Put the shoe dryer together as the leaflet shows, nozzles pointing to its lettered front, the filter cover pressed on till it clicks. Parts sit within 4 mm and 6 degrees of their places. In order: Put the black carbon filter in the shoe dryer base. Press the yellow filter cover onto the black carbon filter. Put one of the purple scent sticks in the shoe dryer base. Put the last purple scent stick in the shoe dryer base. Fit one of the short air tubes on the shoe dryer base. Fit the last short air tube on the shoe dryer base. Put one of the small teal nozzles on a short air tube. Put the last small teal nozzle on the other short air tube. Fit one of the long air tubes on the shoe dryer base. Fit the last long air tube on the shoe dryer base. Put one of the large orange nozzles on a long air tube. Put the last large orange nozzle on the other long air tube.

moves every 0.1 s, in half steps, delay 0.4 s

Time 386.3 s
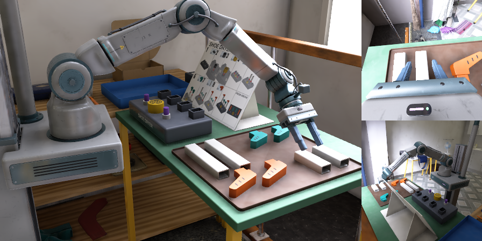C522 R596628505532571437411500454054e506534533

hold
hold
hold
R497512501
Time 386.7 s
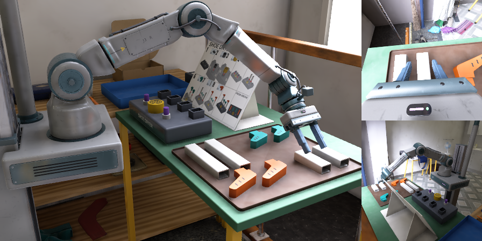C522 R597630504533571438411500454054e507537531

R495526502
R496538500
R496540500
R498536499
R500526500
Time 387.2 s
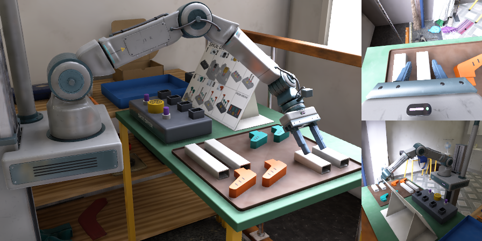C522 R597632504533571438411500454054e507537532

R500516500
R500506500500498500474
hold
R500500500
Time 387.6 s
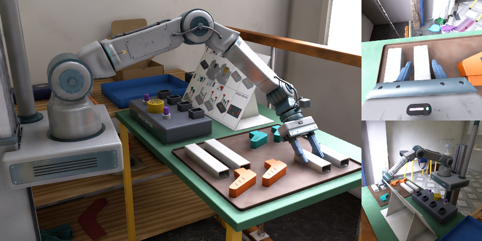C522 R596639504533571438411500454054e509542533

hold
R500498500
R500484500
R500466500
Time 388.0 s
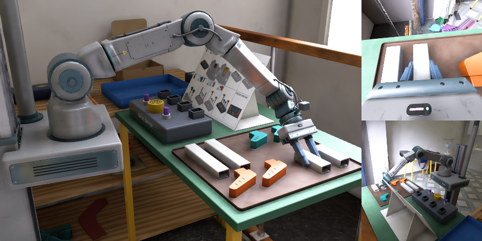C522 R596641504533571438412500453039e509544533

R493450506502500501500
R485444515505500504500
R468440536512498507500
R449440555521496511500
R433444572529496514500
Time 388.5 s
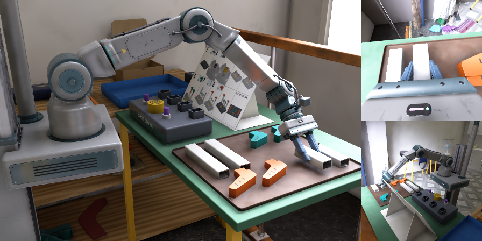C522 R596636504533571438412500453039e508541533

R425452581534496516500
R420458588534494518500
R417462589532494518500
R414468592530496517500
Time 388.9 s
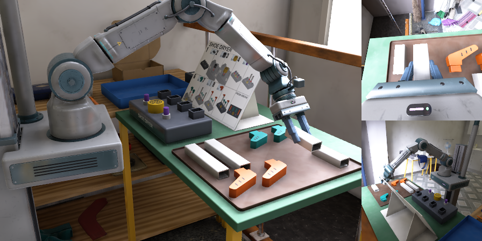C522 R588623513530580447413501451039e503526531

R414470592530496517500
R413474594530496517500
R413476594528496516500
R411478593528498516500
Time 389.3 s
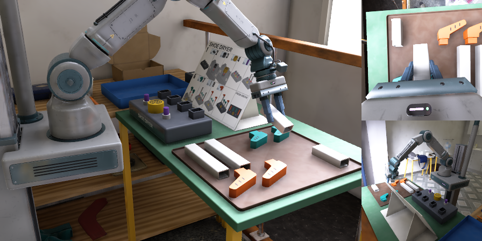C522 R571615532522593469415503448039e493510525

R411480595528498516500
R411482595528498516500
R411486593528500516500
R409488594528500516500
